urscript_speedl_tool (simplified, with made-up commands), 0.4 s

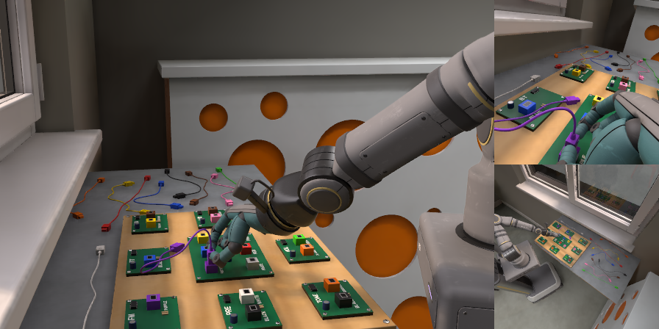R -51 294 712, -59 80 -7, -23 -8 97, 6, tips 17 26 89, 15 52 91, 5 37 53. Base. Camera 1133, 0 22 98, 100 1 0

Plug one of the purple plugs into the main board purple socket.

speedl(in_tool([0.013, 0.002, -0.081, 0.00, 0.00, 0.00]), a=5)
rq_move(239)
set_thumb([0.000, 0.000, 0.000])
set_index([0.000, 0.000, 0.000])
set_middle([0.000, -0.001, 0.005])
set_base([0.000, 0.000, 0.000])
